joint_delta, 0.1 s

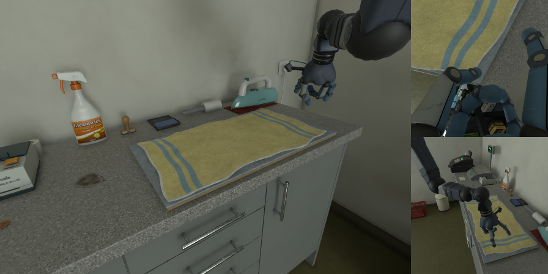R joints 28 19 83 -6 -83 67, 435 -215 1037, 28 -13 -95, 0 -99 14, 49, tips 0 -6 145, 86 0 147, 0 59 147, 21 0 94. Torso joints 641. Base. Camera -193 299 1267, 88 -18 -43, -22 -97 -5

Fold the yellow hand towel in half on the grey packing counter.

R539397564446629638500t500499500i500500500m500500500r500500501 B500500500
